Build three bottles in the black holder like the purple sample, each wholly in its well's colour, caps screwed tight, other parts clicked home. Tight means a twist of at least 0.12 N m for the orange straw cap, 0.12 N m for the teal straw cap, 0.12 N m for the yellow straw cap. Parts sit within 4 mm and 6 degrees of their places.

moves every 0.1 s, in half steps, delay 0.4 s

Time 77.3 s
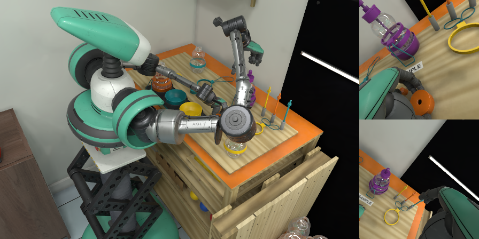C542 R569654494500600500581500558096t515488623i523606624m506606625r490540567l478539560e548647404 L554743523501600500430500428039t515482624i524428625m506427625r490460566l478461559e468692557

Lr500500497l500500498
Lt504465488i497519495r500500497l500500498
hold
Lm500516494r500499497l500499498
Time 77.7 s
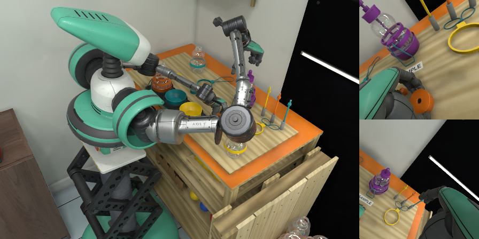C542 R569654494500600500581500558096t515488623i523606624m506606625r490540567l478539560e548647404 L554743523501600500430500428036t515479624i524428625m506427625r490460562l479460556e468692557

L497496499
L497480499
L498458501r500499499l500499498
L499432503501496502500
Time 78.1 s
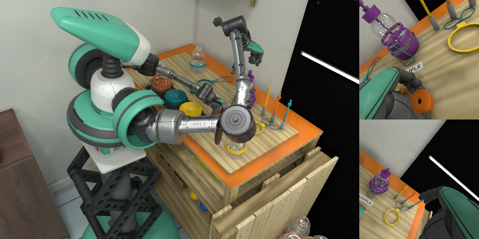C542 R569654494500600500581500558096t515488623i523606624m506606625r490540567l478539560e548647404 L554743523501600500430500428036t515480624i524429625m506428625r490460559l479460554e468692557

L496414505499490503500e512462504
L490394511500486500500r500498499e511450510
L481388519500486500500e503448517
L466392536500486500500e490440530
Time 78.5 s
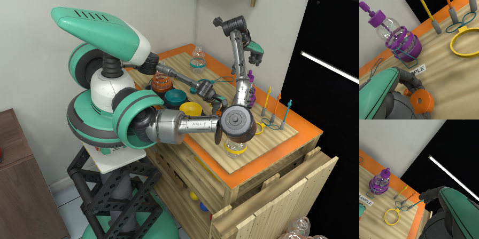C542 R569654494500600500581500558096t515488623i523606624m506606625r490540567l478539560e548647404 L554739523501600500430500428036t515480624i524429625m506428625r490459557l478459552e468691558

R497500502 L453406553501484502500e474442542
R484510515505498504500 L439432572501484502500e452448556
R467524530514498510500 L426458582499484503500e431456567
R446538550522496517500 L420472591498484501500e416452569
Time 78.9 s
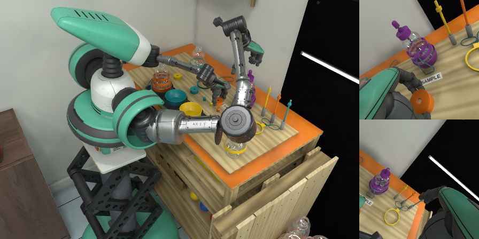C542 R569654494500600500581500558096t515488623i523606624m506606625r490540567l478539560e548647404 L551717526500600500437500422036t515480624i524429625m506428625r490457556l478458550e470682560

R433550563527496521500 L418478592500484500500e411464561
R426554570530494521500 L420480591501484502500e410480549
R426554570531494523500 L420482591499484503500e406492542
R424556571530494526500 L419482589499486503500e403494537
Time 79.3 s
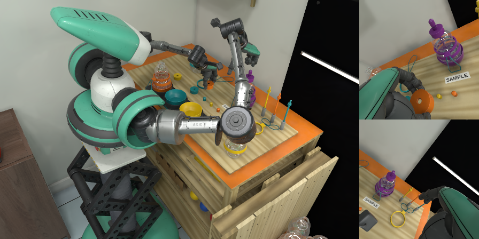C542 R564657498496600506581500559096t515488623i523606624m506606625r490540567l478539560e549648405 L538704540500600500446500416036t515480624i524429625m506428625r490457556l478458550e461671571

R424558571530494526500 L417480590501486502500e400494530
R425558573529494524500 L414480585501484502500
R425556573529496524500 L411478580500484500500
R424560571530496526500 L401482565500484500500
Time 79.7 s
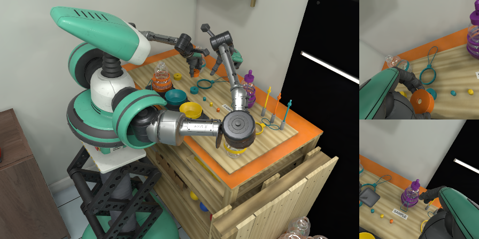C542 R549668513481595525578499562096t515488623i523606624m506606625r490540567l478539560e550653406 L522700559500600499456500410036t515480624i524429625m506428625r490457556l478458550e443666581

R424560571530494526500 L396480549501484502500
R424558571530494526500 L398484522501486502500
R425558573529494527500 L410492500499488503500
R425560573529496527500e495572555 L435504491
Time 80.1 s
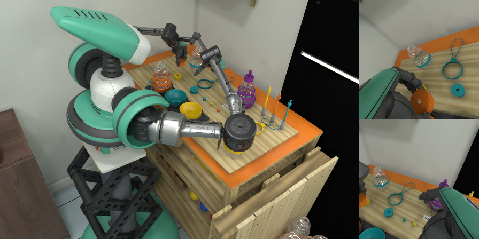C542 R535678526466585540576500565096t515488623i523606624m506606625r490540567l478539560e552661410 L506697573500600500464500407036t515480624i524429625m506428625r490457556l478458550e422665586

R428560574529496527500 L462514493
R428562574529496527500 L485512495500500500500
R429560575528496525500 L496504498
R434554568524496523500
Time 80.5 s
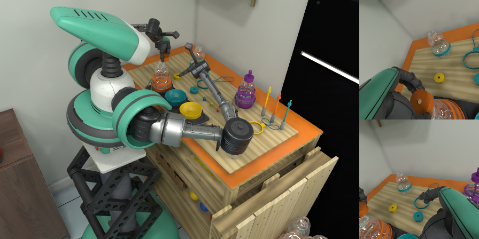C542 R517691543448565555573500568096t515488623i523606624m506606625r490540567l478539560e553674419 L484694579500600500474500403036t515480624i524429625m506428625r490457556l478458550e402665585

R442544558519498519500
R457532544511500510500e461556539
R471522533e474530530
R487510517e487512517 L500500500
